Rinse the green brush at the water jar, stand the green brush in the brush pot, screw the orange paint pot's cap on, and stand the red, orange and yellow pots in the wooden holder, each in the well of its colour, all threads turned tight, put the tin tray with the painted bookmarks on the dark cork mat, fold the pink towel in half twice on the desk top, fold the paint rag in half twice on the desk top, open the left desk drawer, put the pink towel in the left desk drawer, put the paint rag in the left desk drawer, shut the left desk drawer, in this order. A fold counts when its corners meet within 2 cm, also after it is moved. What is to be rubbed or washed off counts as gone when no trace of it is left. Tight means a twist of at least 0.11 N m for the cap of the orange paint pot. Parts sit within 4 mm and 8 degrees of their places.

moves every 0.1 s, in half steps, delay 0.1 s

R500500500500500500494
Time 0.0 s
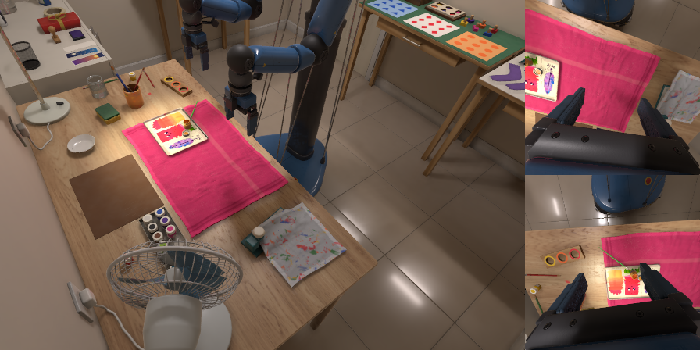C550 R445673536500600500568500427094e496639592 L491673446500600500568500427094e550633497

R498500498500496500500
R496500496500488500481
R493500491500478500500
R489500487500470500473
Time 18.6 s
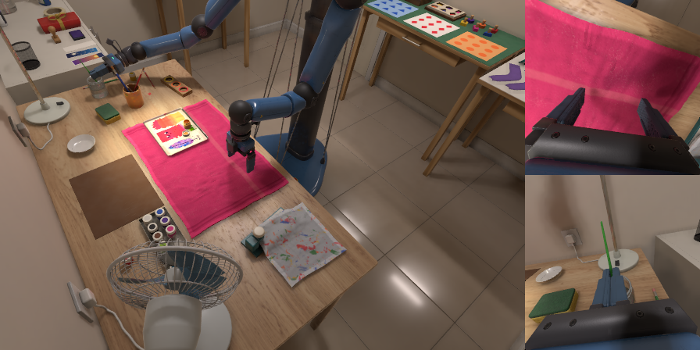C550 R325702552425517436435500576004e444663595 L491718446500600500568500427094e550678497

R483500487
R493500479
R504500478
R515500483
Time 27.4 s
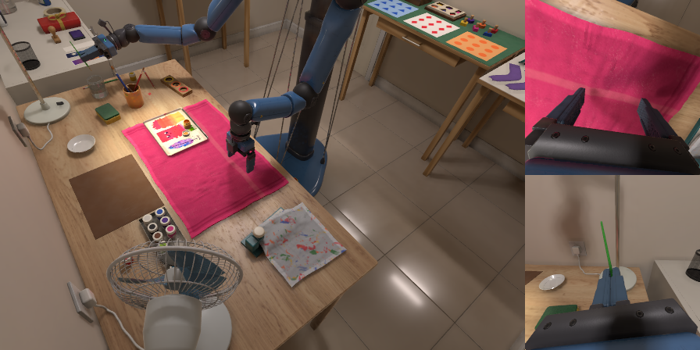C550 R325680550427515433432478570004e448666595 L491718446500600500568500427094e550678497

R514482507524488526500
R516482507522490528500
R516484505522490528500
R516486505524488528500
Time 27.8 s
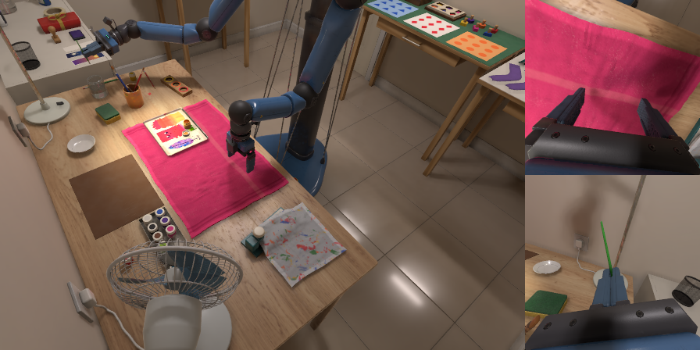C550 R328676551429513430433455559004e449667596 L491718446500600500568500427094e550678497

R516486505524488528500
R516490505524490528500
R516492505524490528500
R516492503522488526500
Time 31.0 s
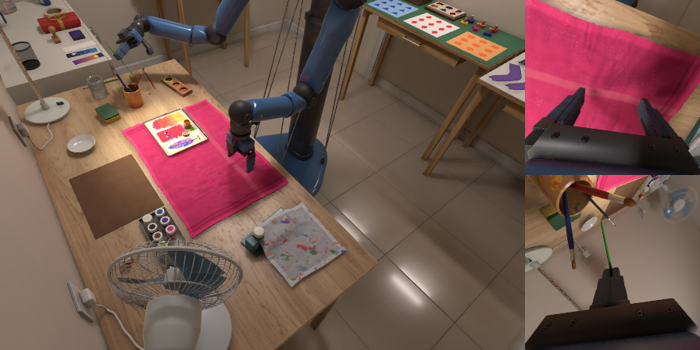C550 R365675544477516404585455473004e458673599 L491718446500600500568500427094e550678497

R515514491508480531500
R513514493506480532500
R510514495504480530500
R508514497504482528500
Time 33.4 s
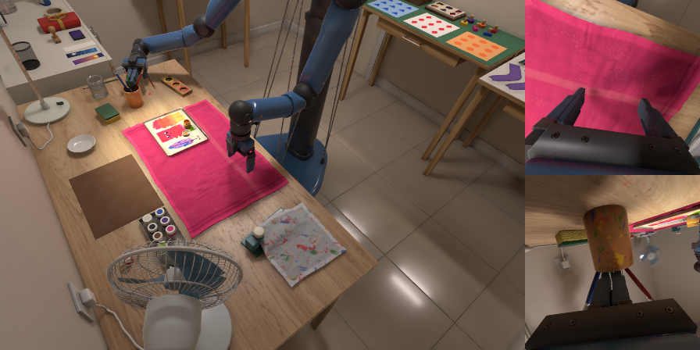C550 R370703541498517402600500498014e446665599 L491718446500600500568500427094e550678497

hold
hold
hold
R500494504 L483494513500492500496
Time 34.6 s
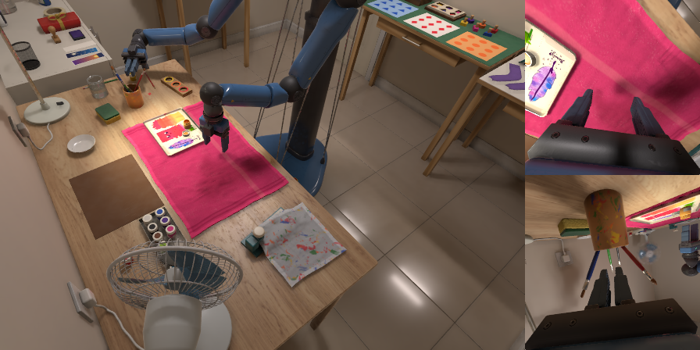C550 R370694548498518402600501498013e449667602 L465714464501600500589499455069e535672499

R507466519497492508505 L423500563502468500494
R507466517497492510500 L423502563502468500500
R507466515497490512500 L425504561500468502496
R507468513497490514500 L434504557500470502500
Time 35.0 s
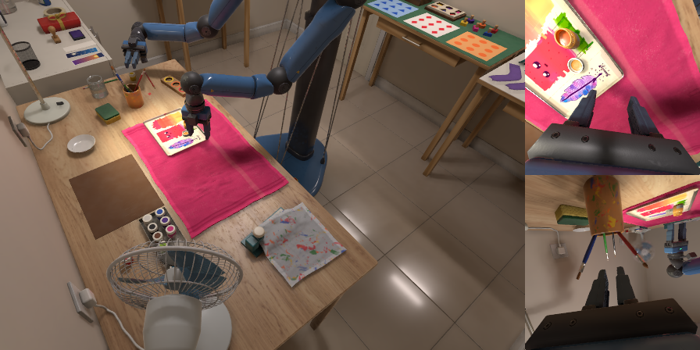C550 R371687552502516401600506503018e449667603 L448714478501600500598499479057e523666502

R507472513497490512500 L442504550500476502500
R507478509497492510500 L457504537500482502500
R504484504497494508503 L472504524500488500500
R504492502 L487502513500494500500
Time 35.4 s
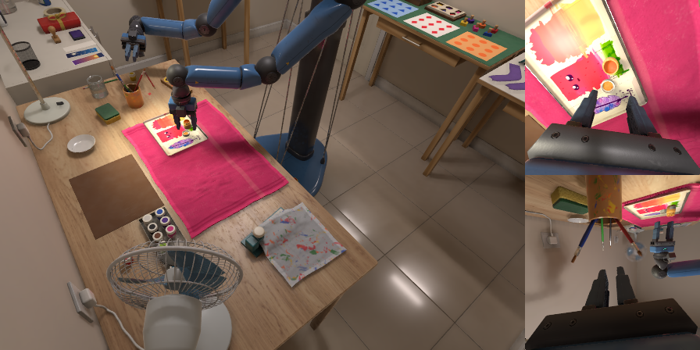C550 R373681554508515401598515510018e448666604 L435715489500600500600500498053e513658506

L496500504500498502497
hold
hold
hold
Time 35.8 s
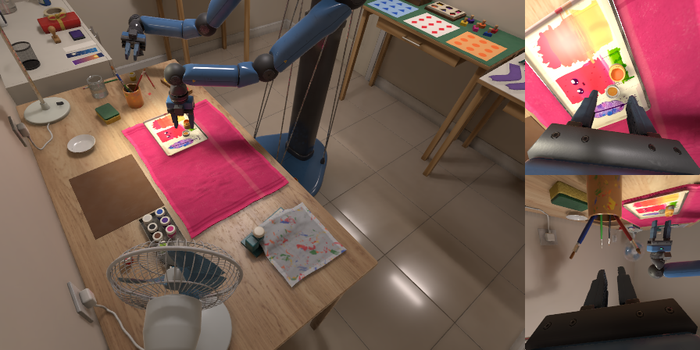C550 R373681555509514401598517511021e447666604 L434716490500600500600500500050e512657507

hold
L500516498500500500496
L500534498
L502540500500500500496
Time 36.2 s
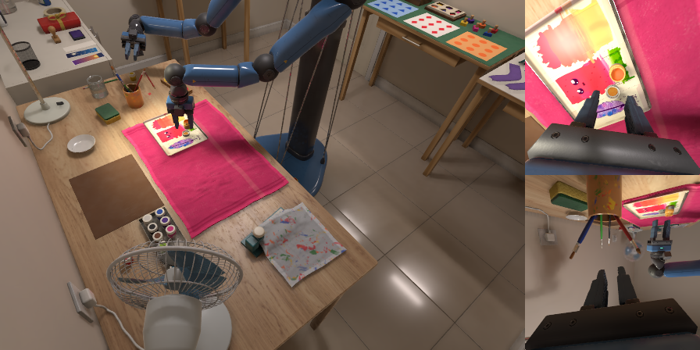C550 R373681555509514401598517511021e447666604 L434717490500600500600500500046e512657507

L500536500
L500522500
hold
hold
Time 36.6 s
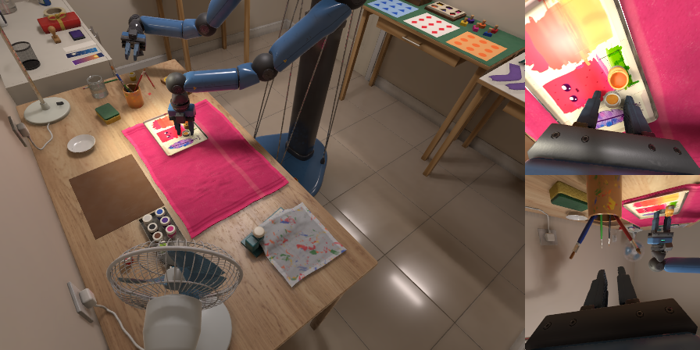C550 R373681554509514401598517511021e447666604 L434725490500600500600500500042e511656506

L500498500500500500496
hold
L500498500500500500496
hold
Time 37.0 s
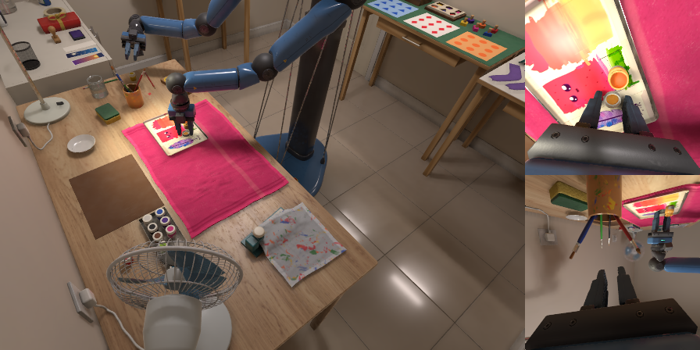C550 R373681555509514401598517511021e447666604 L434725490500600500600500500038e511656506

L502500500500500500496
R500498500
L500500500500500500496
hold
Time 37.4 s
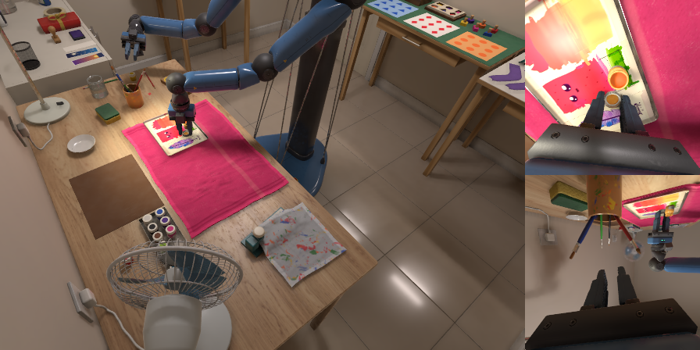C550 R373680555509514401598517511021e447666604 L434725490500600500600500500029e511656506

hold
hold
R508496505499500508500 L500494500
R515494509499502516500 L500486500502500502500
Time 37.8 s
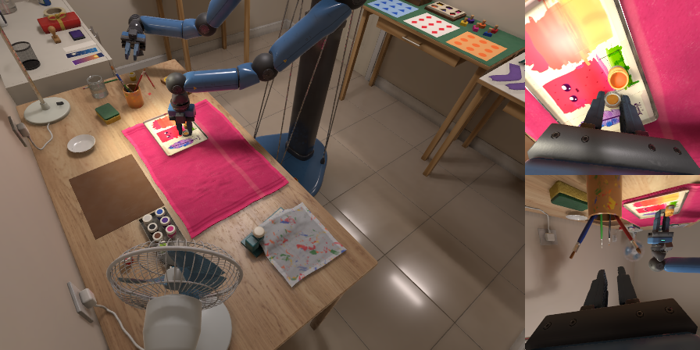C550 R373680554509514401598517511021e447666604 L434725490500600500600500500029e511656506

R525490514498502524500 L500476500
R535486515500502530503 L502470498502498502500
R541484513500502534500 L504470498502498506500
R545486511498500534505 L504472496501498508500
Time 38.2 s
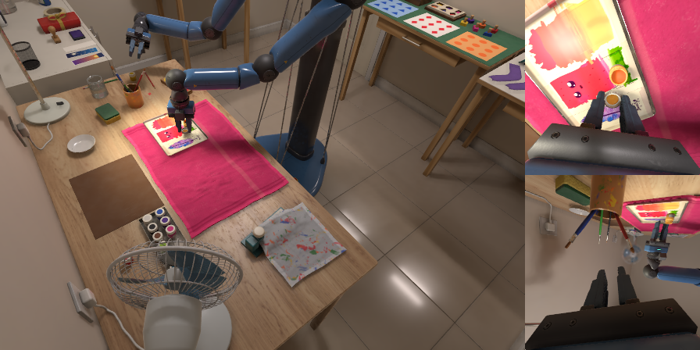C550 R378679557505515401594534510021e455671605 L433720490498600501600502501029e512657506

R548488507498498534500 L502472496503498514500
R550490502500498534503 L504474494505496520500
R553494494498496534500 L514474495506494525500
R559498484496492534500 L523472494508492525500
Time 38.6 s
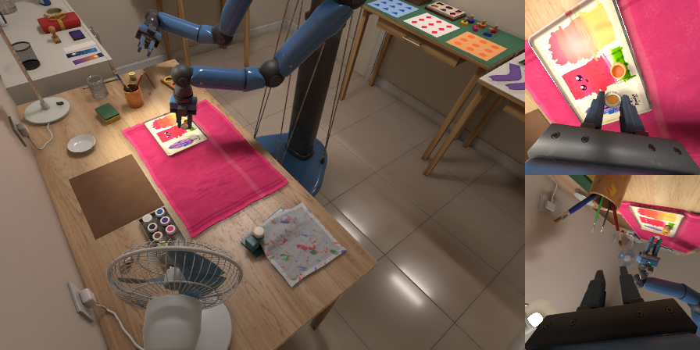C550 R389676559501515401581557510028e467677604 L434714489487599503599512503029e519663506

R568502471496488532500 L530474496512490523500
R573506461496486530504 L534476496518490523500
R575508455496482526500 L534478498521490522500
R578510451494480524500 L534480502523490518500
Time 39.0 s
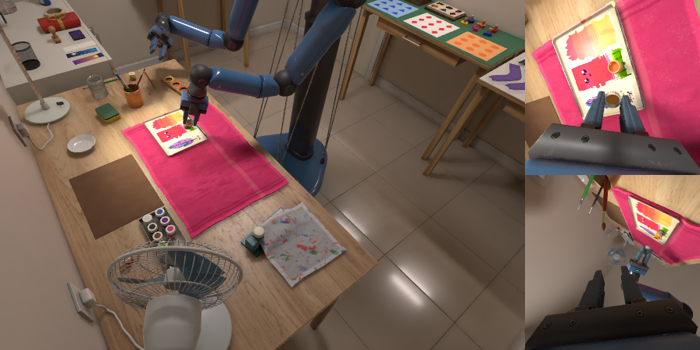C550 R403676553505513401564576514032e479681602 L441708488469594511595530512029e532672506

R574512449493480520500 L530480506527492516500
R570512449493480518504 L525482510529492514500
R564512450493478516500 L519484511531492512500
R558512450493478514500 L517486513531492510500
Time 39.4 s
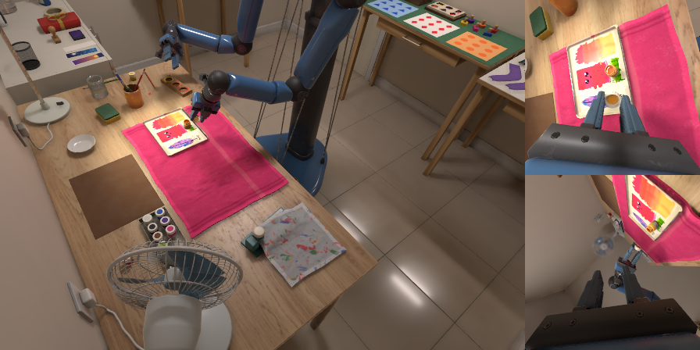C550 R420679541518511402548586518036e488684599 L447703489456586526589538526029e543677505

R550514451493478512500 L515486513531492508500
R545516453493478510503 L515486513533492508500
R543518457496480506500 L515486511533494508500
R541518457496480504500 L515488511534494506500
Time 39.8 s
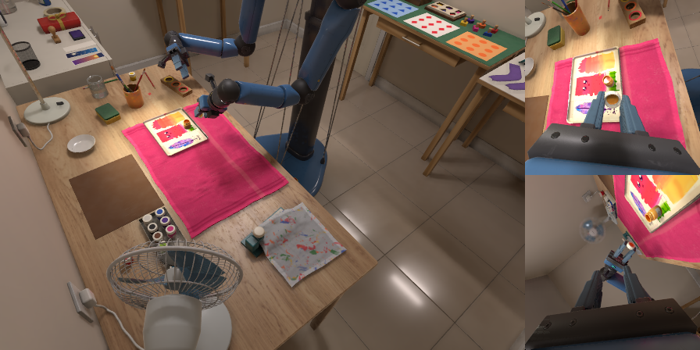C550 R431682530533508406537591521039e490684597 L451700492448574543584536540029e548679504

R539518459494480504500 L513488513534494504500
R537516463494482504500 L511488513534494504500
R535516464494484504500 L511488511534494504500
R532514466494484504504 L511488511532492504500
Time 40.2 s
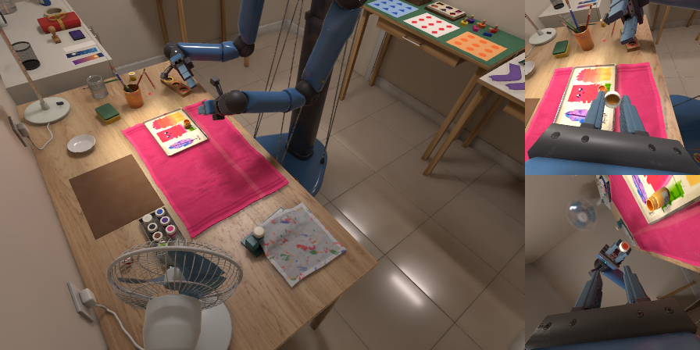C550 R440686521547505412531593522039e489684595 L454697495443558557580527553029e553680504

R530512470496486504500 L511488511532494504500
R528510474496486504500 L511490511534494502500
R526506476494488504500 L511490511534494502500
R524504478494490506500 L509490509534494502500
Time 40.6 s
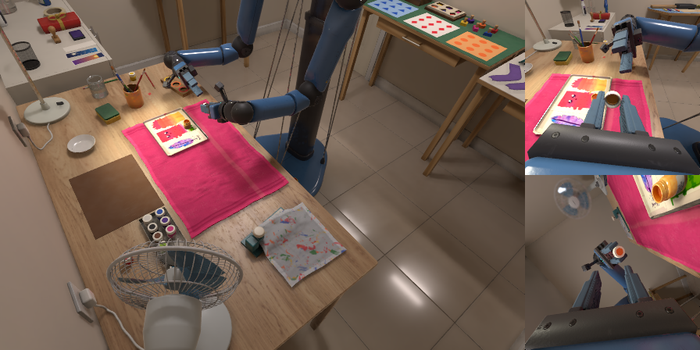C550 R447689514557503418526594521043e488683593 L456695497438541567577514562029e556681505

R521504481494490506500 L509490509534494502500
R519504483494490506500 L509490511534496502500
R519502483494492504503 L509490509534496500500
R519502483494492504500 L508490507532496500500
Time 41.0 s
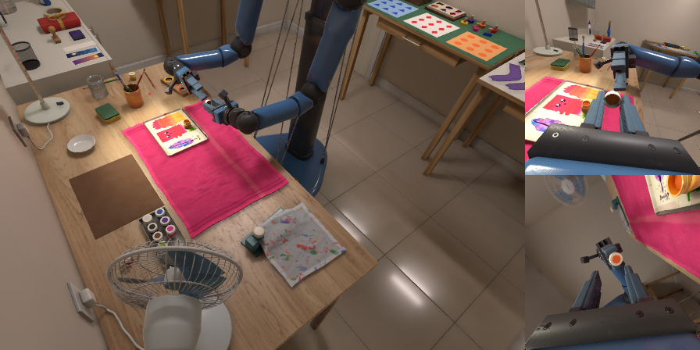C550 R452690509564501423520596518043e486683590 L459693499434519573574496567029e560682507

R515502485496494506500 L508492507530496500500
R513500489496494504500 L508494507526496500500
R509500493496496502500 L506494506520498501500
R504500496498498502500 L502496504512500501500
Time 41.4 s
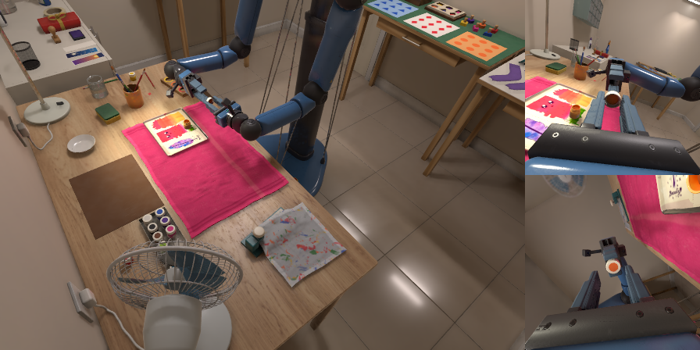C550 R455691506567500426516598515046e485682589 L460691500432505573572483567029e562683508

R502500498 L500498502506500500500
R502500498 L500498500502500500506
hold
hold
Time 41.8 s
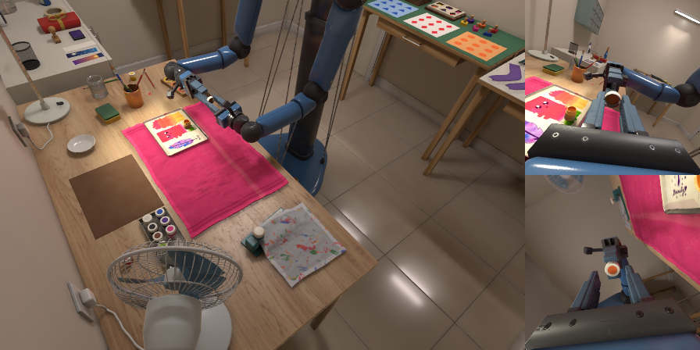C550 R456691505568500427515598514046e485682589 L460691501432500573572479566029e562683508

hold
hold
hold
R509498493500500500497
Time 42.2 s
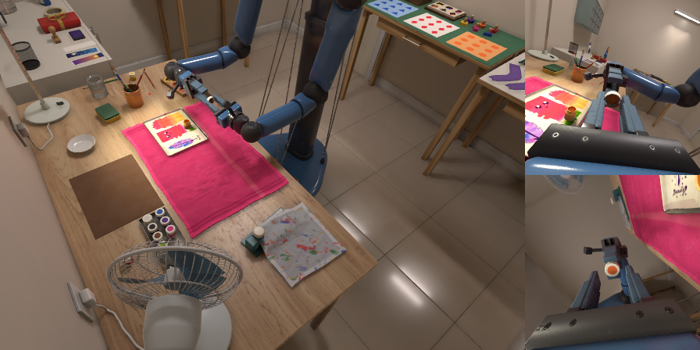C550 R456691505568500427515598514046e485682589 L460691501432500573572479566029e562683508

R517498483500500500496
R521498481
R519500483
R511500489
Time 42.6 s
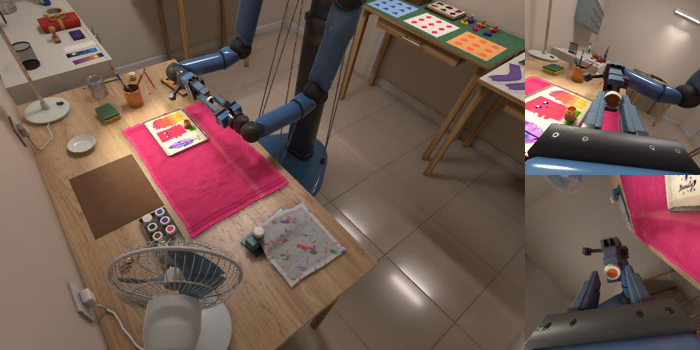C550 R459691503568500427515598514042e486683588 L460691501432500573572479566029e562683508

hold
hold
R500498500500498500496
hold
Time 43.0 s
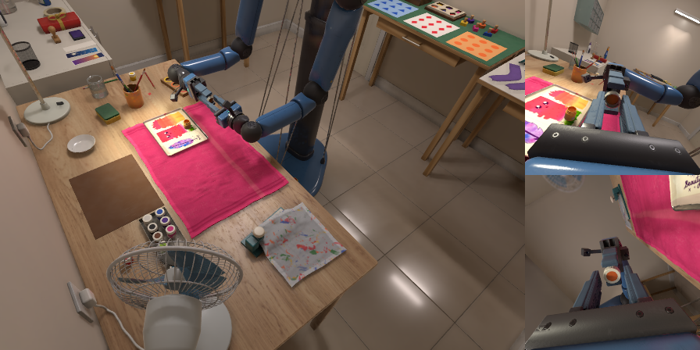C550 R461691501568500427515598514042e487683588 L460691501432500573572479566029e562683508

R500500500500500500496
hold
R500500502500500500496
hold
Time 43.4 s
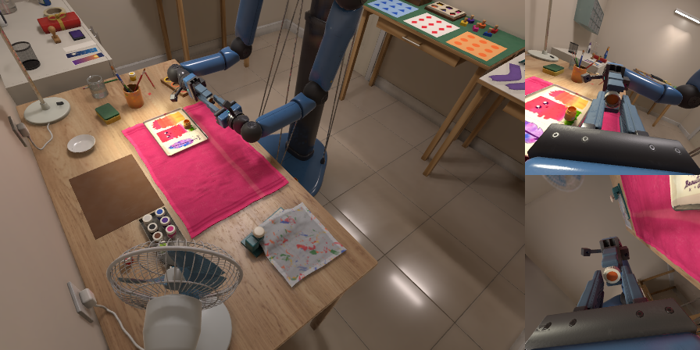C550 R461691501568500427515598514030e487683588 L460691501432500573572479566029e562683508

R500498500500500500496
hold
R502500500500500500496
hold
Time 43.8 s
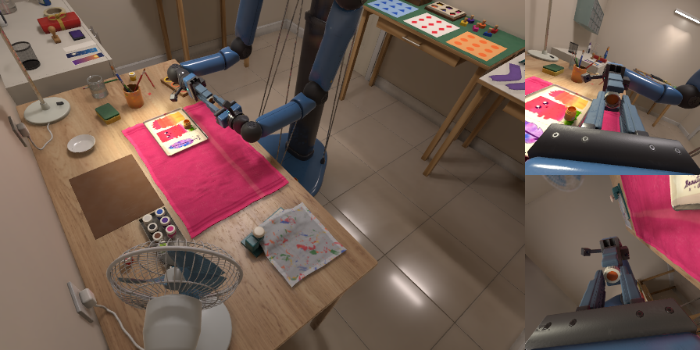C550 R460690501568500427515598514029e487683588 L460690501432500573572479566029e562683508

R500500500500500500505
hold
hold
L500500502500500500518
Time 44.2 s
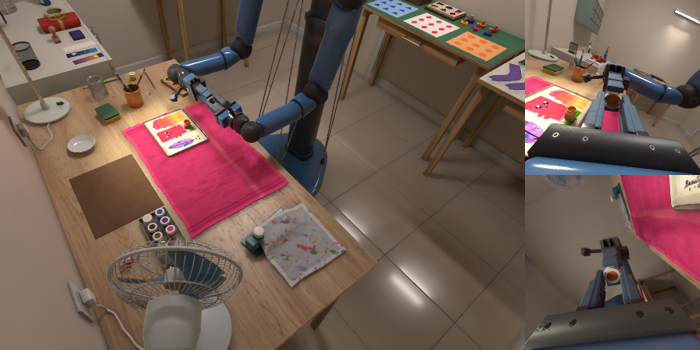C550 R461691501568500427515598514029e487683588 L460691501432500573572479566029e562683508

hold
hold
hold
hold
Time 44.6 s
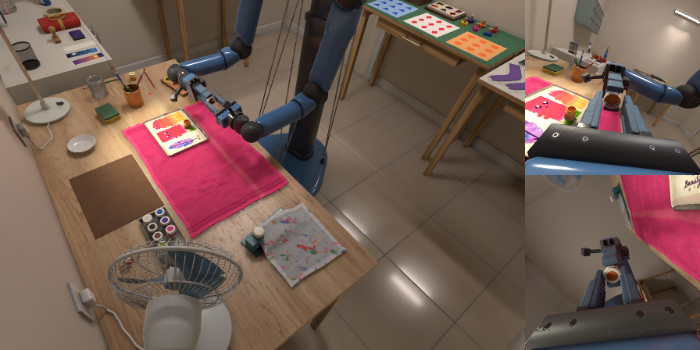C550 R460691501568500427515598514029e487683588 L460691501432500573572479566047e562683508

hold
L502500498500500500504
L506500494
L513500489
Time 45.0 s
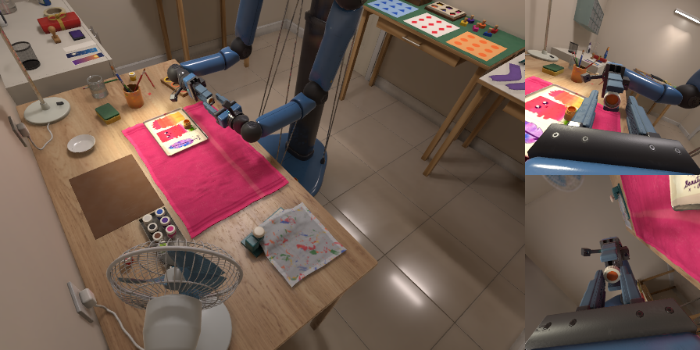C550 R460691501568500427515598514029e487683588 L460691501432500573572479566051e562683508

L519498481
L522498477
L515500485
hold
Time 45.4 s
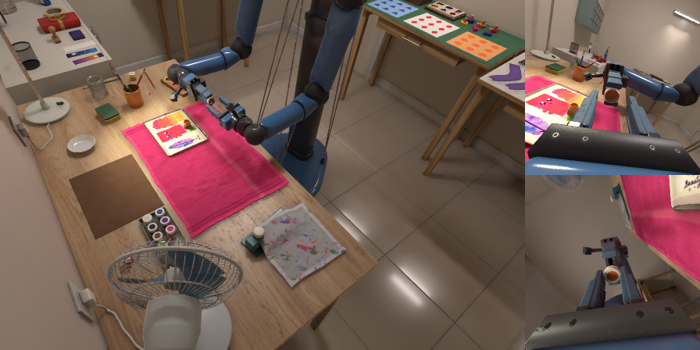C550 R460691501568500427515598514029e487683588 L464690497432500573572479566051e563683508

L500500500
hold
R500500500500500502500
R496500500501500508500 L500500496
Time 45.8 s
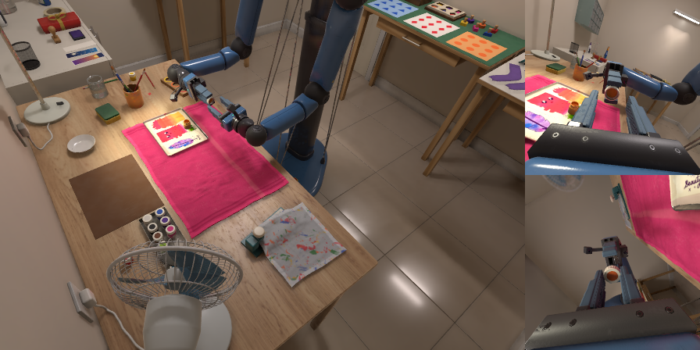C550 R460691501568500427515598514029e487683588 L465691497432500573572479566051e563683508

R490502501505502514500 L499502492498498502500
R482506503510502523500 L497504488496498502500
R478510504516502529500 L497506484494500502503
R476510504518502533500 L495506484494502504500
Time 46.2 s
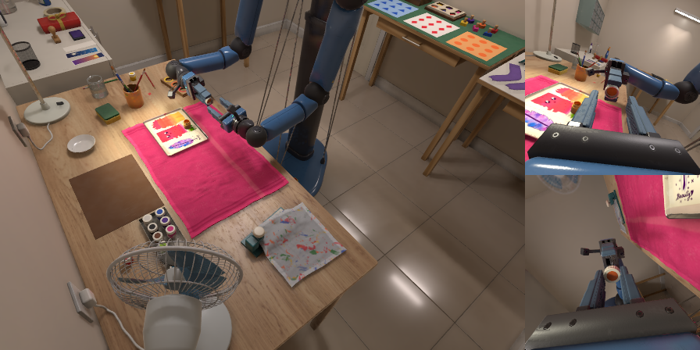C550 R458691501567510427505598518029e486683588 L464691495432500573571481567051e562683507

R476510502516502531500 L495506484494500504500
R476512502518502531500 L495506486494500504500
R476512502518502531500 L493508485
R478510500518500531500 L491508487496500502500
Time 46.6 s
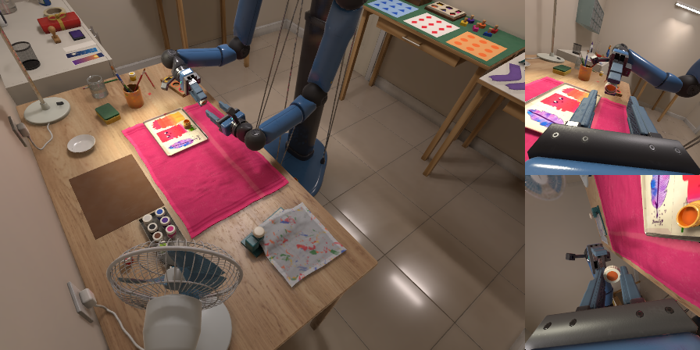C550 R452694502559539429479592533029e484682587 L463693491432502573572486568054e559682503

R478512498520500531500 L491510489494500502500
R478514496522502530500 L491510489494500504500
R476514496522502528500 L489510489496500504503
R474516496524500528500 L487510491496500502500
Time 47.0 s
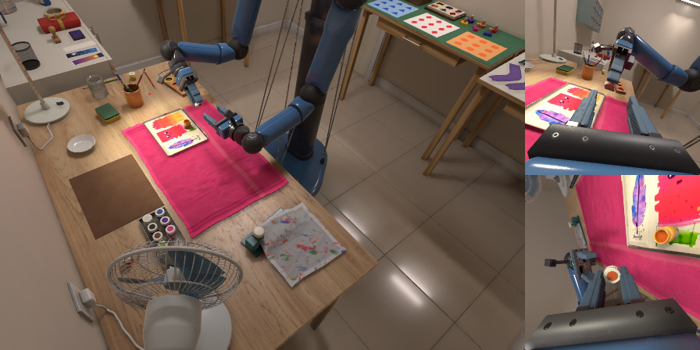C550 R448697502548559436461581545029e483681585 L461695489432504573573490568054e557681501

R474520494524500526500 L484510493496500502500
R474522494526502524500 L484512493496500502500
R474524496528502524500 L482514495496500502504
R478526496528502524500 L480514497496500502500
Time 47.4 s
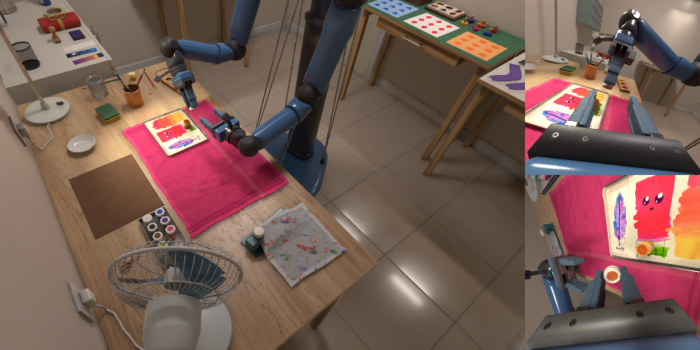C550 R442701501534578448447562559029e480680580 L458698487432504573573493568057e554679498

R478526496528502522500 L480516499496500502500
R480524499529502520500 L480516501496500502500
R482524499531500520500 L478516502496500502500
R488526501531500520500 L476516502496500502500
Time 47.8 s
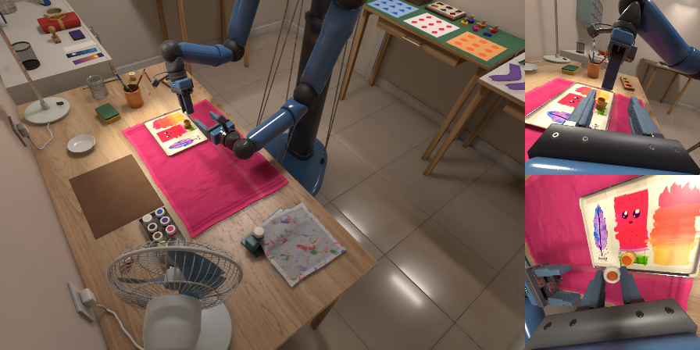C550 R436707500518594470439534572029e478677572 L453702486432506573573497568058e549677495

R490522501531500520500 L476514502496500502503
R492520503527500518500 L478514504
R494516504523500514500 L481512507498500502500
R498514504517500509500 L488508505
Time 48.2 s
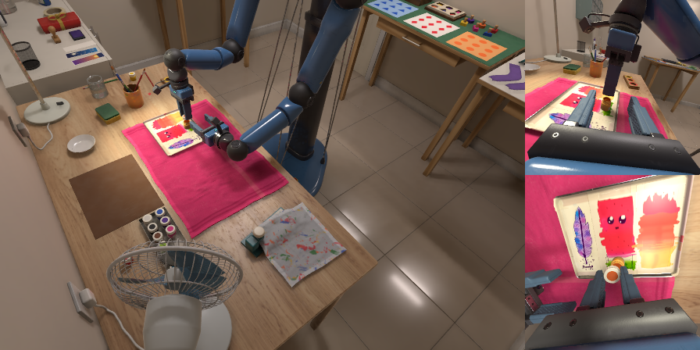C550 R434713501504600491436509576029e478675566 L448705487432507573573499568058e545675493

R498508502512500507500 L490504501
R498504502506500502500 L496504502
R500502502504500500500 L498502502
hold
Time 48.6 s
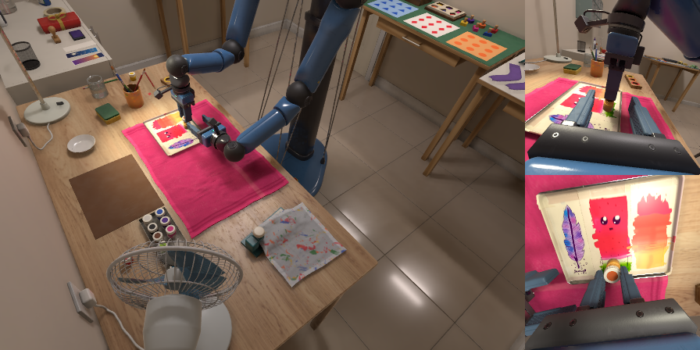C550 R433714501500600499436501577029e478675565 L446706488432507573573500568061e543674493

hold
R500498500
hold
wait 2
R502504500
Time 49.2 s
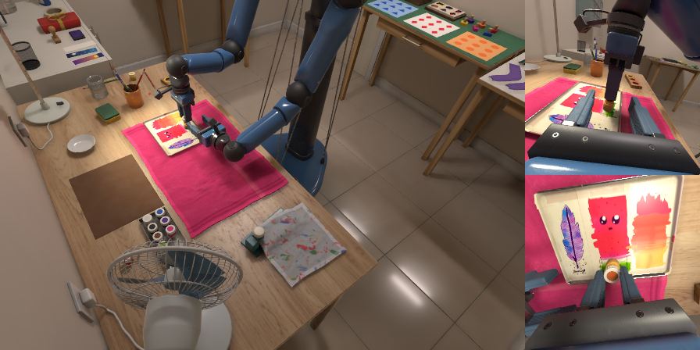C550 R433714501500600500436500577029e478674564 L446706488432507573573500568061e543674493

R502510502
R502512502
R500512500
R500512500
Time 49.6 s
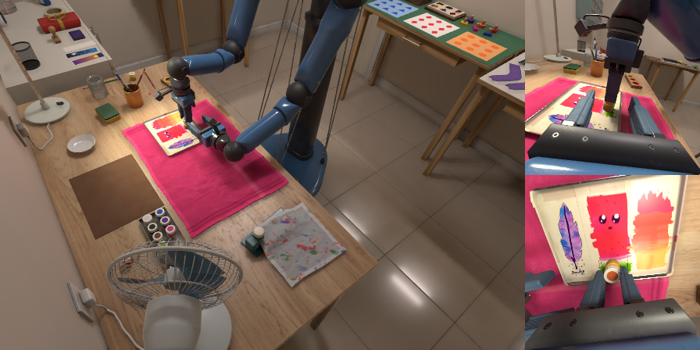C550 R434716501500600500436500577029e479675565 L446706488432507573573500568061e543674493

R500510500
R500512502
R500512502
R500514500
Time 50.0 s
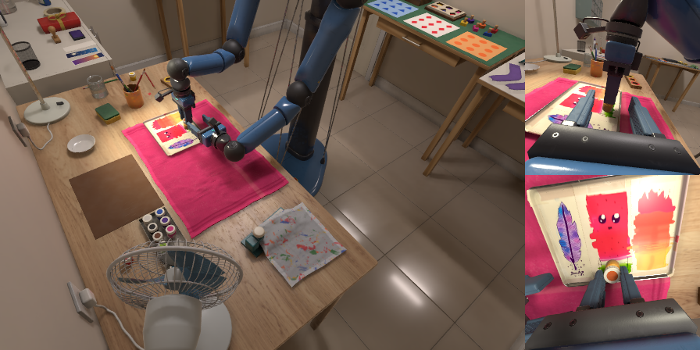C550 R434718501500600500436500577029e479675565 L446706488432507573573500568061e543674493

hold
hold
hold
R500506500500500500500
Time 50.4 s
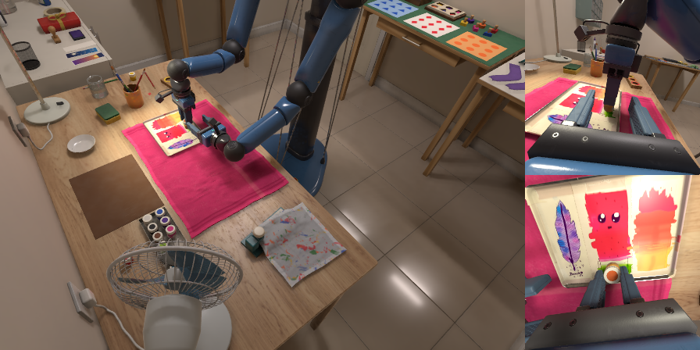C550 R434718501500600500436500577029e479675565 L446706488432507573573500568061e543674493

hold
hold
hold
hold
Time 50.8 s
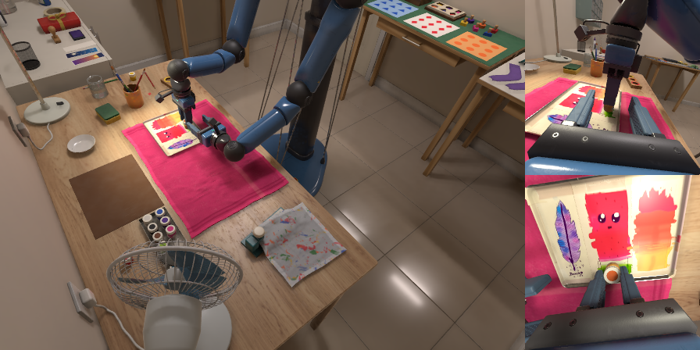C550 R434718501500600500436500577029e479675565 L446706488432507573573500568061e543674493

hold
hold
hold
hold
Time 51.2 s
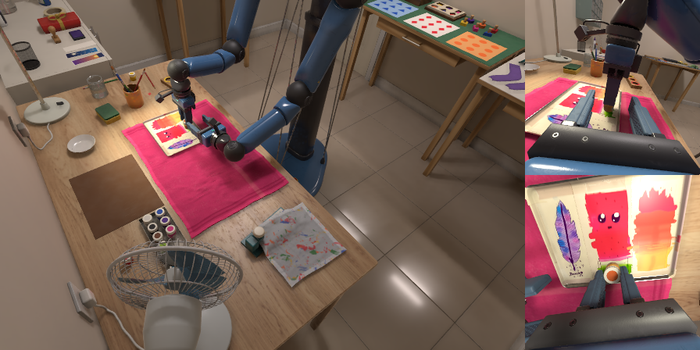C550 R434718501500600500436500577029e479675565 L446706488432507573573500568061e543674493

R502504502
R502502502500500500510
hold
R500502500
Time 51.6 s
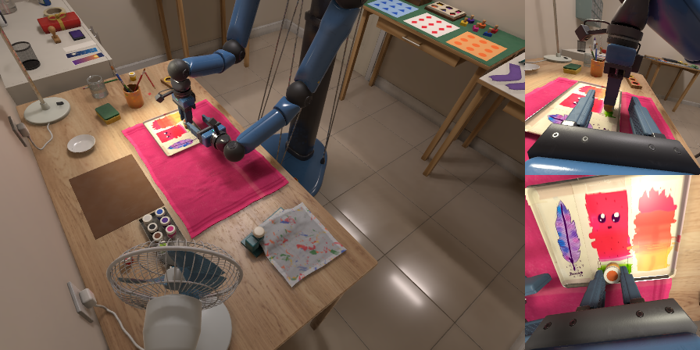C550 R434718501499600499436500577029e479675566 L446706488432507573573500568061e543674493

hold
R500498500
hold
hold
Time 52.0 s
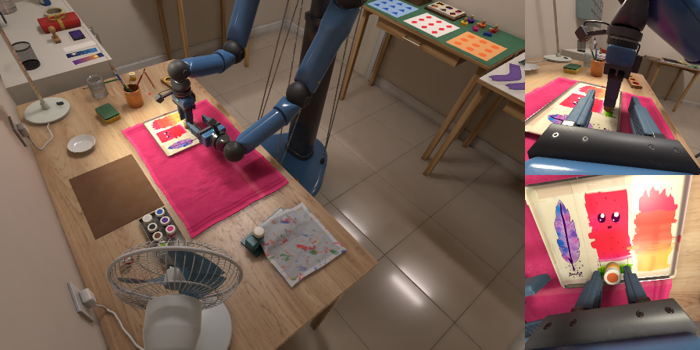C550 R434719501500600500436500577039e479675566 L446706488432507573573500568061e543674493

hold
hold
hold
R502500500500498498500
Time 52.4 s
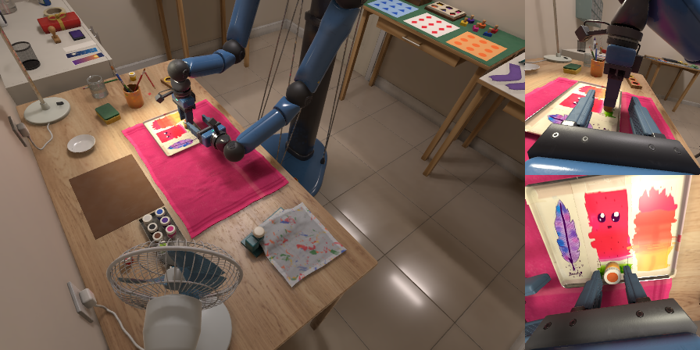C550 R434719501500600500436500577039e479675566 L446706488432507573573500568061e543674493

R502500502500496498496
R502500502
hold
hold
